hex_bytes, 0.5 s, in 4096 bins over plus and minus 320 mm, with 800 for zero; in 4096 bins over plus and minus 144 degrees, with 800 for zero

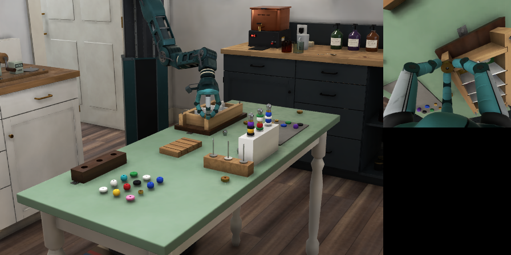R 57 562 1950, 0 100 1, 1 -1 100, 25, tips 0 -21 152, 19 11 152, -17 10 151. Base. Camera 644, -1 30 95, 100 2 0

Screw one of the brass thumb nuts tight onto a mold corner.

8018038028047FC92AF6980082C7F27CC7E77E98347DF7E6800800800
